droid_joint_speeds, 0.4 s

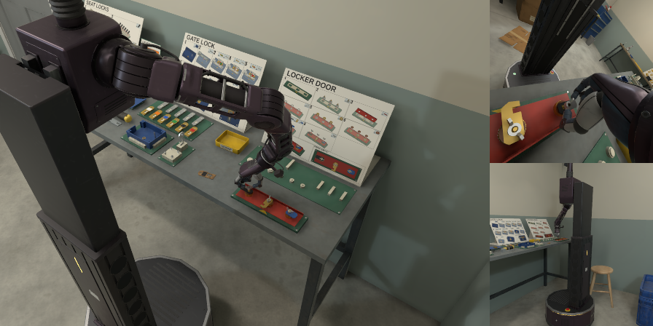R joints 61 43 -127 62 -35 52 39, 343 -265 847, 0 0 -100, -58 81 0, 13, tips 14 21 90, 15 57 92, 5 38 54, -9 35 48, -18 34 44. Torso joints 869. Base. Camera -398 -777 1803, 59 42 -68, 58 -81 0

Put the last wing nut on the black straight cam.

[-0.04, -0.03, 0.02, -0.07, 0.02, 0.02, -0.03, 1.00, 0.000, 0.000, 0.000, 0.000, 0.000, 0.000, 0.000, 0.000, 0.000, 0.000, 0.000, 0.000, 0.000, 0.000, 0.000, 0.000, 0.000, 0.000, 0.000]
